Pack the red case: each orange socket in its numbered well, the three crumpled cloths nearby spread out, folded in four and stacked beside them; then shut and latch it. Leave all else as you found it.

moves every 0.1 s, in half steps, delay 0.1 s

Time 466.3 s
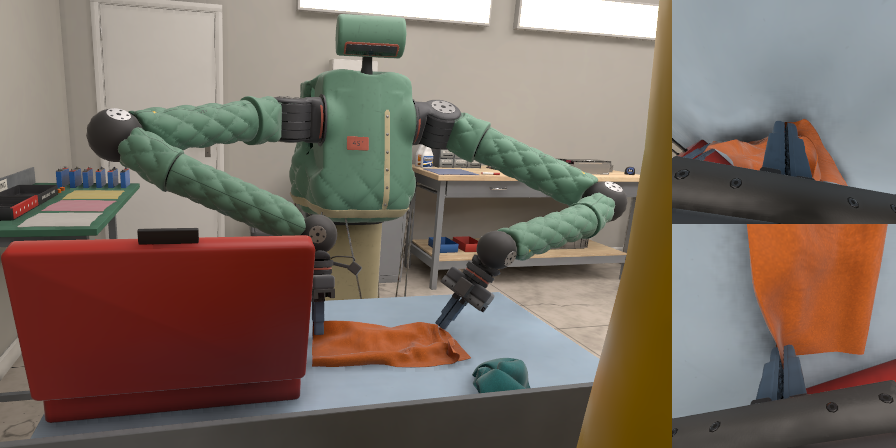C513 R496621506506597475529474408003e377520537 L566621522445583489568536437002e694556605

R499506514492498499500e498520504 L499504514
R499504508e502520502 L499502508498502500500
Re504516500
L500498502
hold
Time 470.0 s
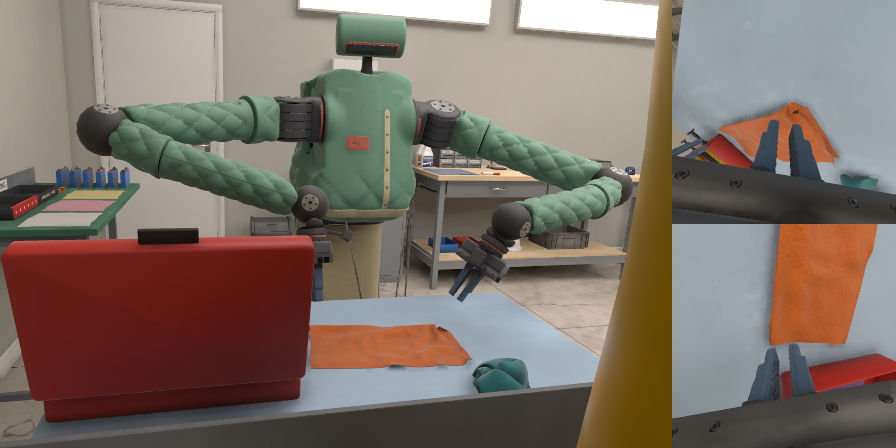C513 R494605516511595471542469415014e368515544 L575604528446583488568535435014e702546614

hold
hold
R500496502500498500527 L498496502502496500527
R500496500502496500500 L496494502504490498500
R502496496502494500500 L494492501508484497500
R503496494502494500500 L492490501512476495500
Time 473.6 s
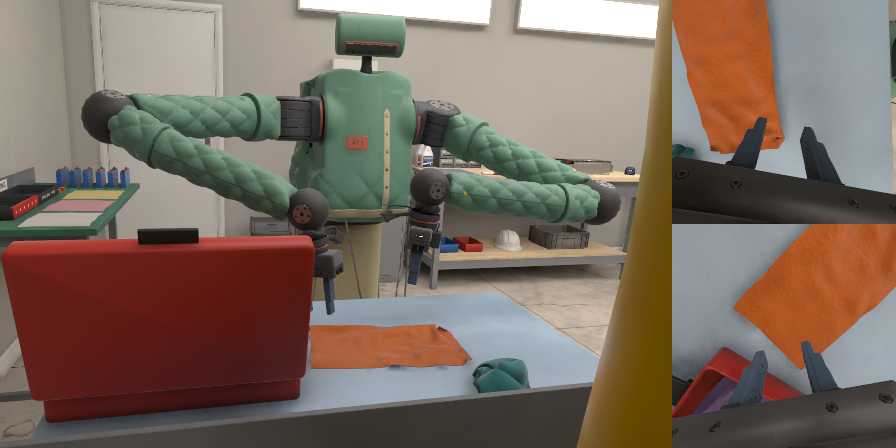C513 R497604496514599498591487461041e377507536 L548595525490599497518504598041e670551572

hold
L502498504500500500500
hold
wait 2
L504498502
hold
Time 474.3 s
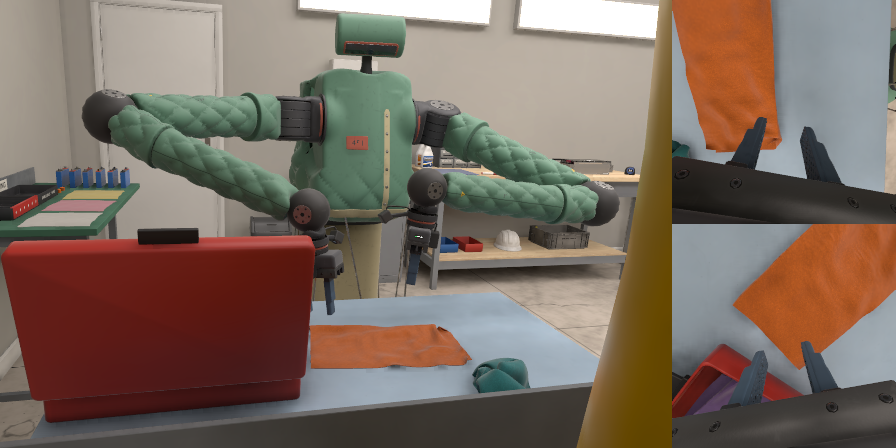C513 R497604496514599498591487461041e376507536 L548595526490600498517504598041e670551572

hold
hold
R502498496502494500500 L490498499500484498500
R503500490502488502500 L478498498502468496500
R503502490502488502500 L472500496504464498500
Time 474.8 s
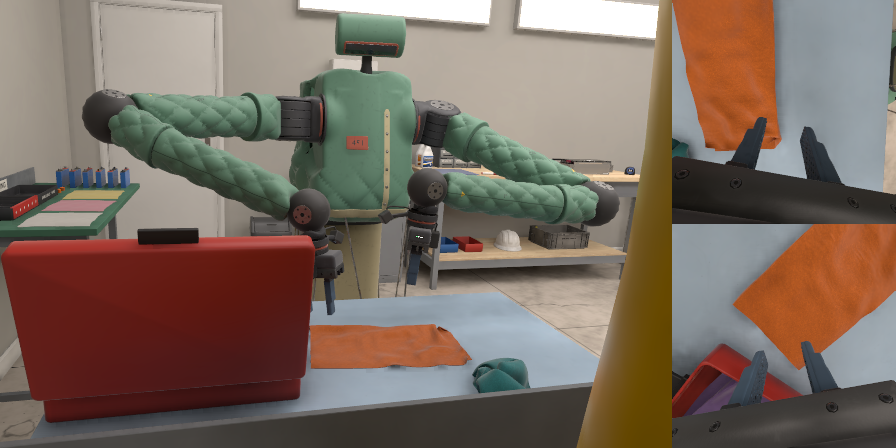C513 R497604495513599500593487465041e377507535 L546595525492600498505503600041e667552570

R503502490504488502500 L470500495502464498500
R503502490504486502500 L472500496502462498500
R503502492502486502500 L472500498502462498500
R503502490502488502500 L472500498502464498500
R503500490502488502500 L470500497502464498500
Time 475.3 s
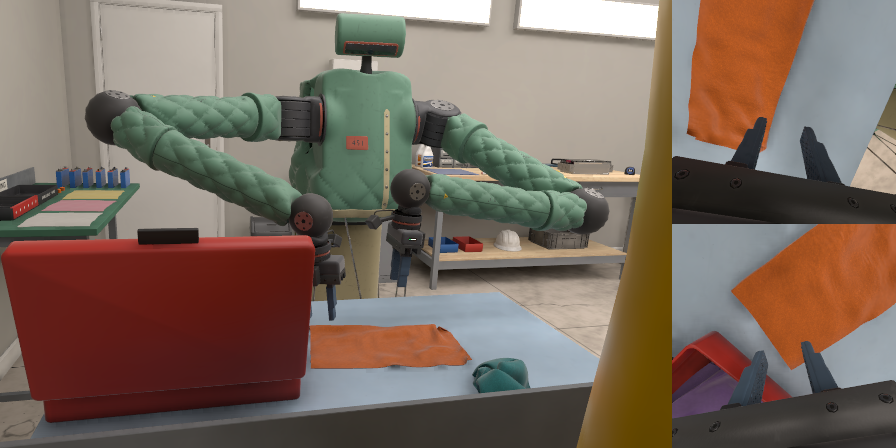C513 R497606491511599504597490476041e381507533 L538596523495600498470500596041e659557565

R503502490502488500500 L472500496502464496500
R501502490504486500500 L470500495502464496500
R501502490504486502500 L470500495500464498500
R503502490502488502500 L470502497500462498500
R503502490502488502500 L472500498502464498500e463512483
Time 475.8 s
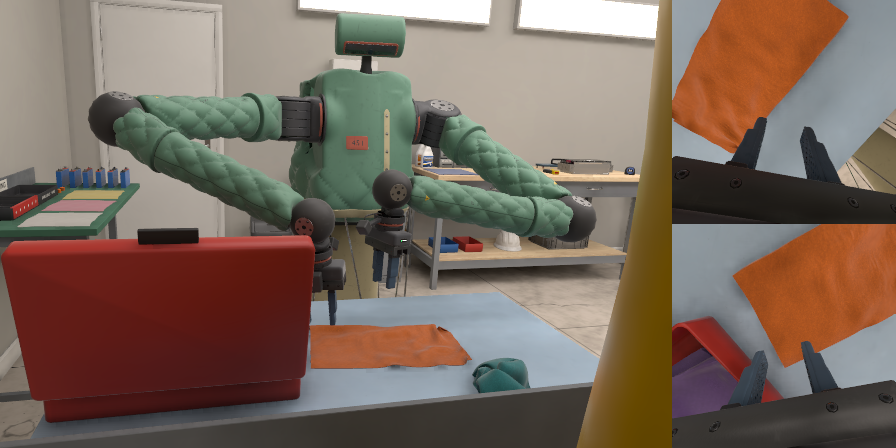C513 R497607488509599508599492488041e383508531 L529597521498600499439500580041e649561561

R503502492504488502500e524502482 L470500495502464498500
R503502492502488502500e524500482 L468502493500464498500e464504481
R503500490502490502500 L464508493498464500500e468480473
R503500494502492502500 L461512493496464500500e466484475
R500502496502492500500 L459516490494464499500
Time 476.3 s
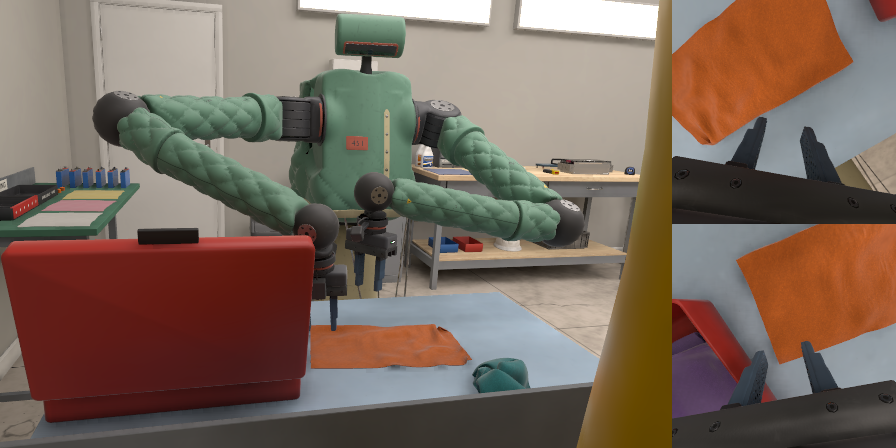C513 R498608485507599512600494498041e387507528 L520599519500600498416501554041e640560555

R500502496500494500500 L455518488492464499500
R502502496500494502500 L453520488492464499500
R502502498502494502500 L455520490492464499500
R502502498502494500500 L457520488492464499500
R502502496500494500500 L453520488492464501500
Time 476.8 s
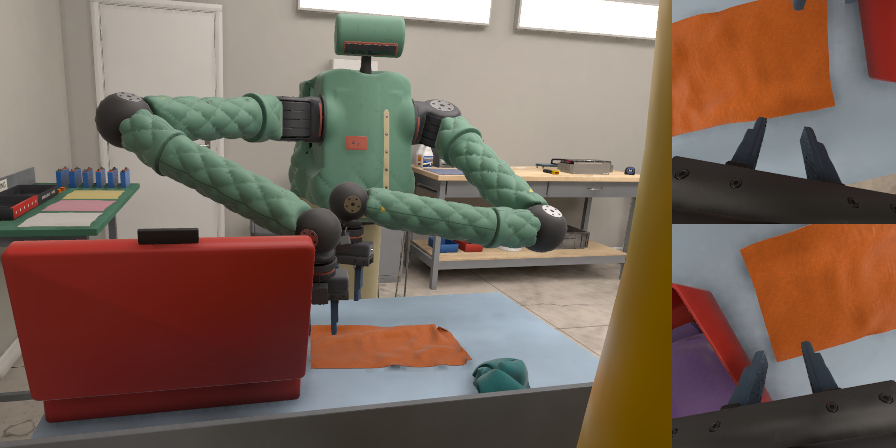C513 R498610483505599514600494504041e389508527 L507605515503600492403505522041e626567552

R502502496500494502500 L453520488492464501500
R502500496502494502500 L459518488492468499500
R502500498 L465514491492472499500e453514492
R502500500500498500500 L472510496494480499500e464510495
R502498500500498500500 L484504497496486500500e476506498
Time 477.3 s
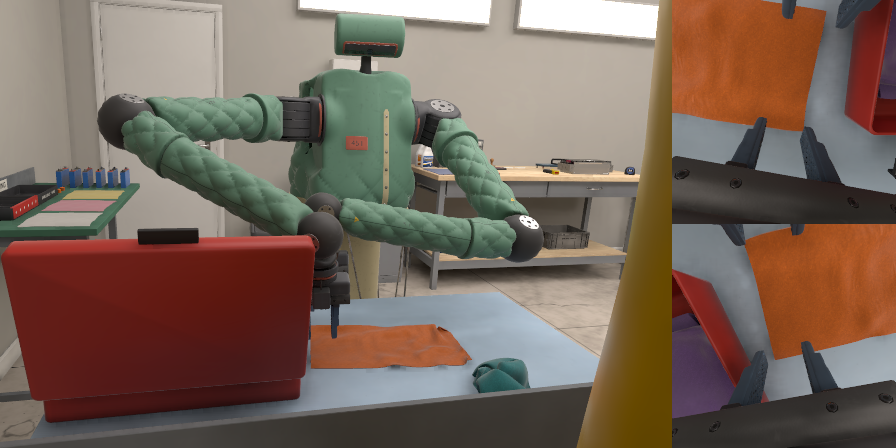C513 R498611482504599515600495508041e390509526 L497610512506599487400505495041e614572551

L494500501
hold
hold
hold
hold
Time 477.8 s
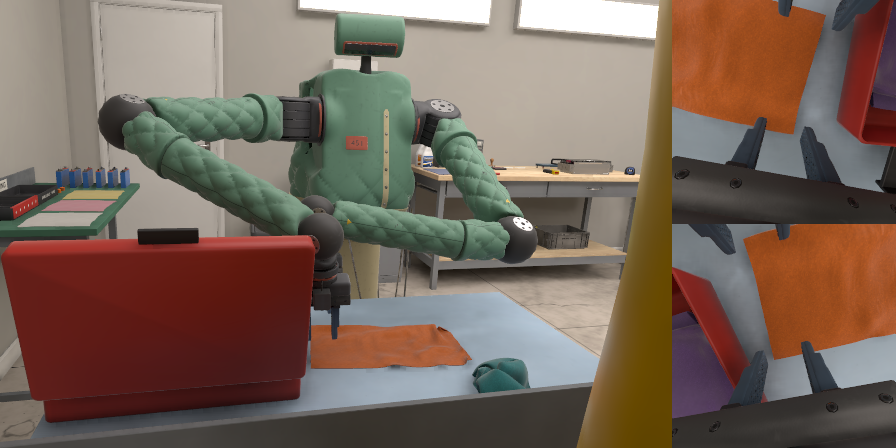C513 R498611482504599515599495509041e391509526 L495611511506599487401505491041e613572551

R500502504 L500502502
R500508504 L500508502
R499516506 L502518500
R499524506500502500500 L502524498500502500500
R499530506 L502532498498502500500
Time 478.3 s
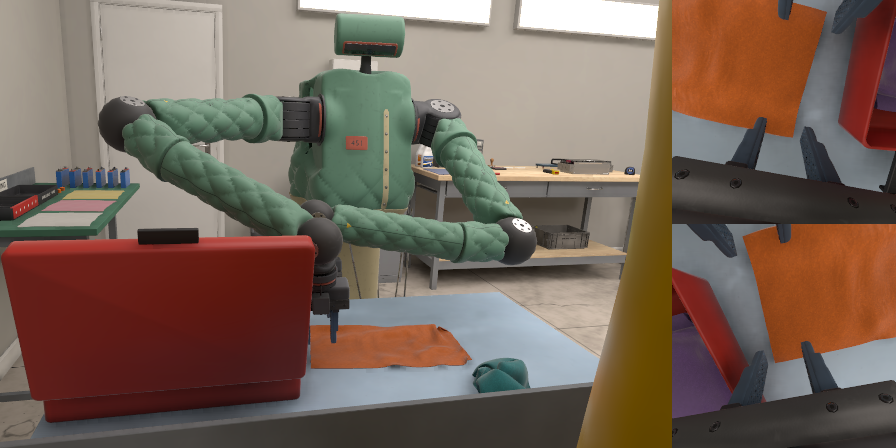C513 R498615482504599515600495508041e391511525 L495615511507599487401505492041e612574552

R497534506502502500500 L500534500498502502500
R497534508 L500534500498502502500
R499528506 L500528500498502500500
R500518504 L500518500
R500512504500502500500 L502512502
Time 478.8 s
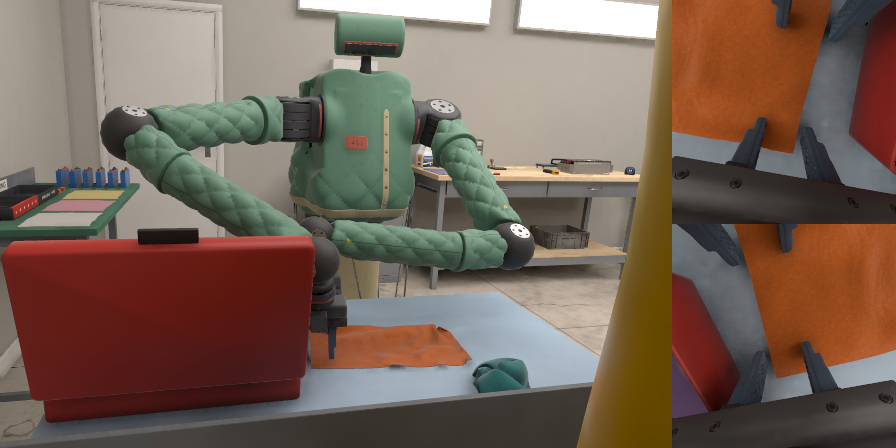C513 R497624483504599516600495508041e392515525 L495623510506599485400505493041e612577554

L502504502
L502502502500502500500
hold
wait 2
R500502504500500500460 L502502504500500500460
hold
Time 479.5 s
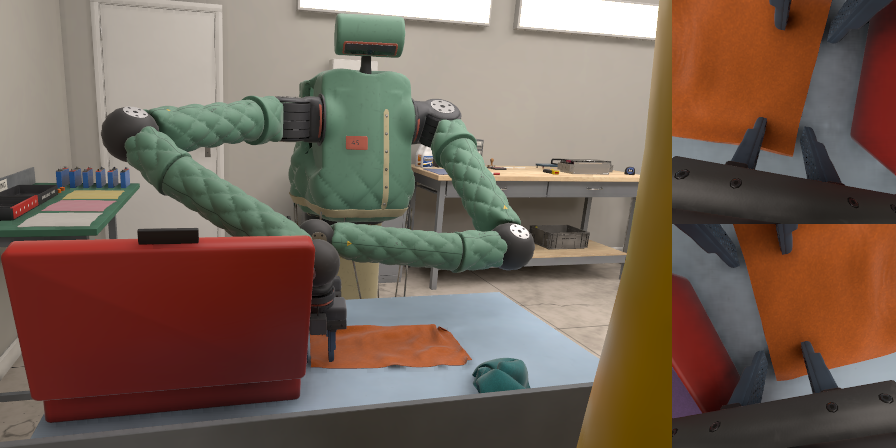C513 R497624483504599516600495507041e392515525 L495624510505599485400505494041e613577554

hold
hold
hold
hold
hold
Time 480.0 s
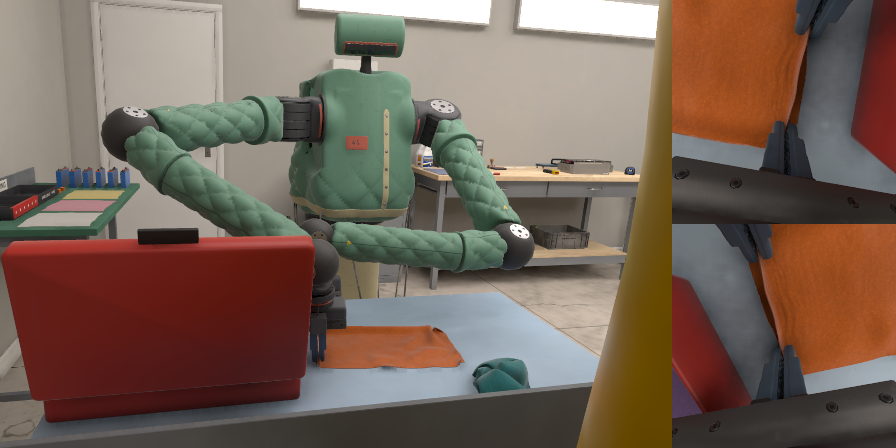C513 R497624483504599516600494507003e392515525 L495624510506599485400505494002e613577554

L502502502
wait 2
R500500502 L502500500
R502494500e511498493 L502496500498498500500
R502486496496498502500 L500488498e495490492
R503478494 L500478496498498500500
R503470494494498499500 L501470494496498500500
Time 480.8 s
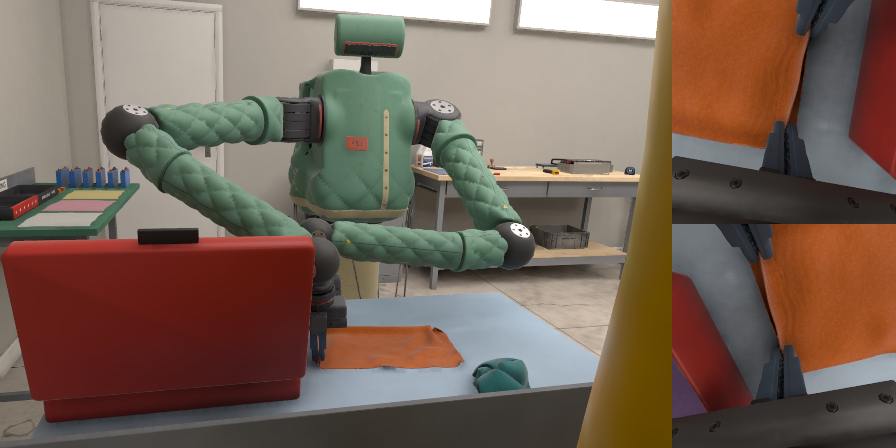C513 R497622482504599515600495508003e392513525 L495622509506598484400505493002e613575553

R505466494494498499500 L501466494496498500500
R505464492494498499500 L501466494496496500500
R503468492494498499500 L501468492
R503472492494498499500 L501472492498498498500
R503476494496498500500 L501476494496498498500
